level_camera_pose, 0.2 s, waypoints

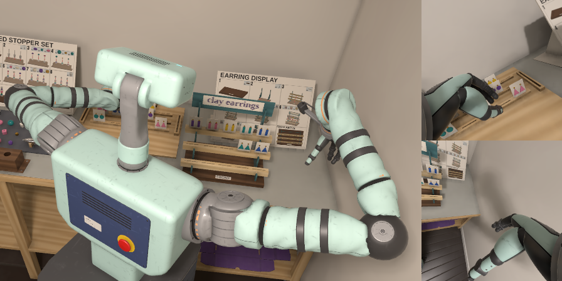R 367 666 732, -23 96 -13, 83 26 50, 81, tips 13 -10 103, 18 89 104, 3 90 105. L -182 958 1228, 39 92 7, -3 9 -100, 14, tips 12 -26 105, 18 -52 106, 4 -53 105. Base. Camera 1089, 7 65 76, 99 -11 0
R592667433477596487583526550081t500500500i500500500m500500500 L455739557539592507497509400014t500500500i500500500m500500500 B500500500

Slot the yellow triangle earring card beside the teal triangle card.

L447744566543590507497509400014i500499500m500501500
